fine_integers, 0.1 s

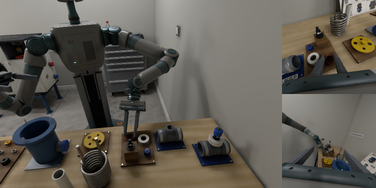R 426 -286 292, 53 84 -7, 84 -52 14, 128. L 683 98 33, 60 -40 -69, -55 -83 0, 38. Base. Camera 1167 -31 568, -78 32 -53, 41 91 -5
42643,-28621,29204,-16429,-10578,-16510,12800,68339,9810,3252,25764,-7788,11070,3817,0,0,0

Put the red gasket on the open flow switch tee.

42646,-28616,29206,-16426,-10580,-16516,12800,68380,9821,4764,25757,-7786,11086,2953,-1,0,-3
